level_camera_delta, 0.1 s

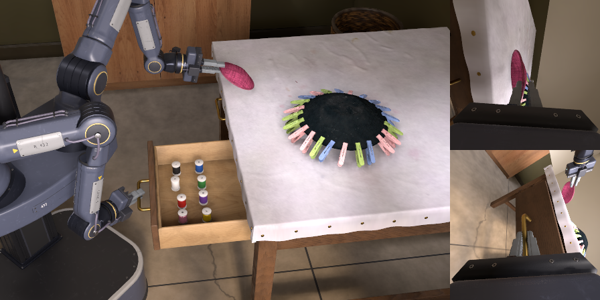R -251 1209 1111, 55 30 78, 42 -91 6, 10. L -4 1008 1507, 97 20 14, 20 -98 3, 13. Camera 1247, 1 68 74, 100 -1 0

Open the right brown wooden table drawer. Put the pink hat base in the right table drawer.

R499501501501499500491 L515481502499500504497
